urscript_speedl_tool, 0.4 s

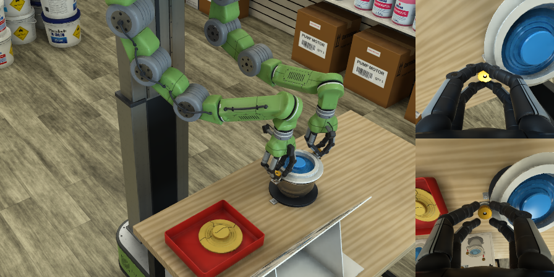R 246 1072 1243, 0 100 0, 83 0 55, 15, tips 18 -16 147, 18 16 146, -18 16 147, -18 -16 146. L 399 1076 1367, 0 100 0, -99 0 -13, 0, tips 19 2 145, 18 -6 147, -18 -4 145, -18 7 147. Base. Camera 2049, 1 60 80, 100 -2 0

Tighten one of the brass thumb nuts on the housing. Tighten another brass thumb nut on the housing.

speedl(in_tool([0.001, 0.000, 0.004, 0.01, 0.00, -2.11]), a=5) # right
rq_move(224) # right
set_thumb([0.000, 0.000, 0.000]) # right
set_index([0.000, 0.000, 0.000]) # right
set_middle([0.000, 0.000, 0.000]) # right
set_ring([0.000, 0.000, 0.000]) # right
speedl(in_tool([0.000, 0.000, 0.000, 0.00, 0.00, 0.00]), a=5) # left
rq_move(255) # left
set_thumb([0.000, 0.000, 0.000]) # left
set_index([0.000, 0.000, 0.000]) # left
set_middle([0.000, 0.000, 0.000]) # left
set_ring([0.000, 0.000, 0.000]) # left
set_base([0.000, 0.000, 0.000])
